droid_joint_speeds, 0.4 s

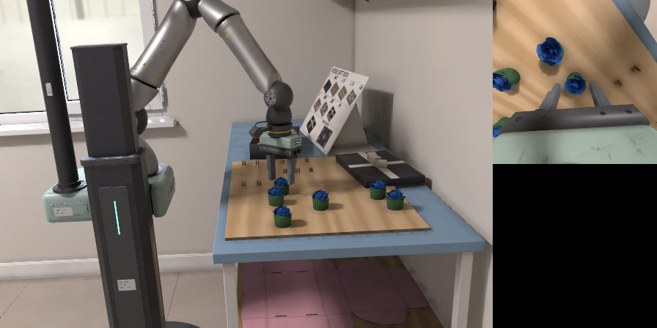R joints 71 31 -38 119 29 39 -84, -56 -425 55, 0 0 -100, 70 72 0, 56. Torso joints 474. Camera -1297 -344 475, 96 1 -29, -1 -100 -6

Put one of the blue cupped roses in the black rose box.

[0.00, 0.00, 0.00, 0.00, 0.00, 0.00, 0.00, 0.63, 0.000]
